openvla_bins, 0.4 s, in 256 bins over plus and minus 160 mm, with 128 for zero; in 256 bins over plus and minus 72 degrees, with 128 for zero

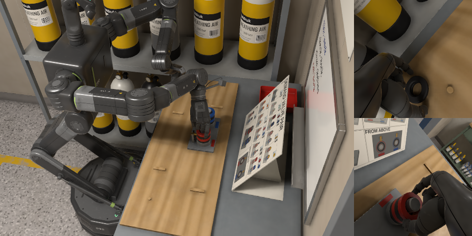R 112 49 1547, 5 71 71, 10 70 -71, 31, tips 11 16 124, 16 79 126, 6 45 62, -10 43 56, -22 41 51. L 5 -172 1876, 5 71 70, -51 62 -59, 46, tips 15 -5 124, 15 -88 125, 7 -44 74, -10 -40 66, -21 -39 60. Base. Camera 2049, -5 -71 -70

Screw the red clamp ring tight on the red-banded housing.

128 128 127 128 128 128 43 128 128 128 128 128 128 128 128 128 128 128 128 128 128 128 127 128 128 128 128 128 120 128 128 128 128 128 128 128 128 128 128 128 128 128 128 128 128 128 128
